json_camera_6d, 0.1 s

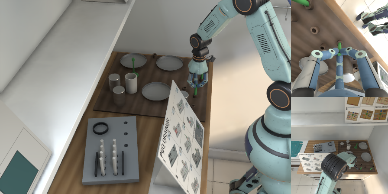R 247 -60 1735, 1 76 64, 6 64 -76, 5, tips 0 -11 145, 9 5 144, -9 6 144. Base. Camera 1148, -2 -77 -64
{"arm": {"position": [0.247, -0.060, 1.735], "rotation": [0.998, -0.051, 0.040, 0.063, 0.643, -0.763], "gripper": 0.005, "thumb": [0.000, -0.011, 0.145], "index": [0.009, 0.005, 0.144], "middle": [-0.009, 0.006, 0.144]}, "base": [0.000, 0.000, 0.000]}

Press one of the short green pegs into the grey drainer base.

{"arm": {"position": [0.244, -0.072, 1.724], "rotation": [0.998, -0.051, 0.039, 0.063, 0.642, -0.764], "gripper": 0.026, "thumb": [0.000, 0.015, 0.127], "index": [-0.021, -0.012, 0.118], "middle": [0.021, -0.013, 0.118]}, "base": [0.000, 0.000, 0.000]}
